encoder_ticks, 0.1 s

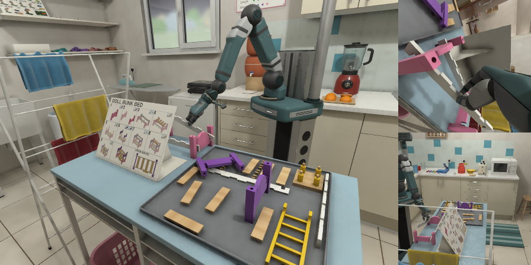R joints 2 21 137 -27 -44, 540 -32 113, 31 -43 -85, 86 52 5, 0, tips 16 38 124, 17 56 125, 7 44 66. Torso joints 637. Base. Camera 850 930 462, -32 -87 -37, -93 36 -4
2075,2284,3603,1742,1553,0,16,38,124,17,56,125,7,44,66,637,0,0,2048

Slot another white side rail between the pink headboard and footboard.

2082,2316,3597,1710,1545,0,17,47,121,18,46,122,7,44,67,637,0,0,2048
